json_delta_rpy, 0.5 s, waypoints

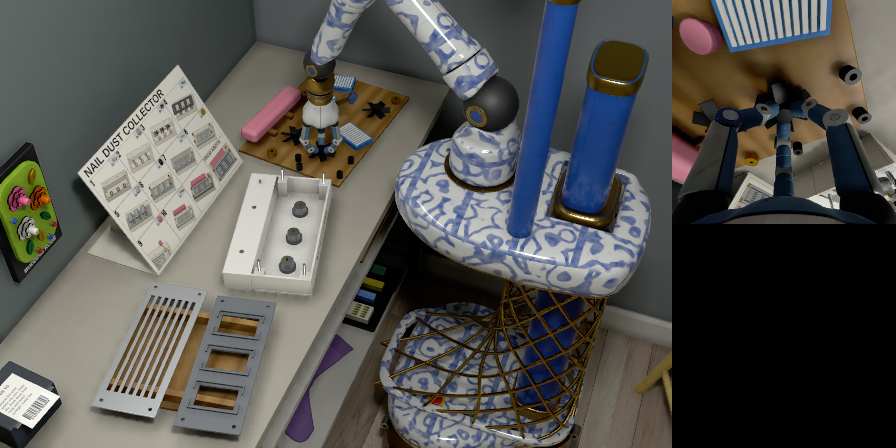R 482 -109 33, 1 -1 -100, -39 92 -2, 15, tips 0 -15 146, 13 8 146, -14 7 146. Base. Camera -214 1438 1462, 28 -65 -71, -92 -38 -1

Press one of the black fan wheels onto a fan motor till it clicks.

{"arm": {"position": {"x": -3.2, "y": 13.8, "z": 65.5}, "rotation": {"roll": 0.0, "pitch": -0.1, "yaw": -1.1}, "grip": 0.08, "thumb": {"thumb_x": 0.0, "thumb_y": 22.8, "thumb_z": -13.9}, "index": {"index_x": -28.1, "index_y": -17.9, "index_z": -23.1}, "middle": {"middle_x": 28.6, "middle_y": -15.5, "middle_z": -21.4}}, "base": {"forward": 0.0, "left": 0.1, "turn_left": 0.0}}
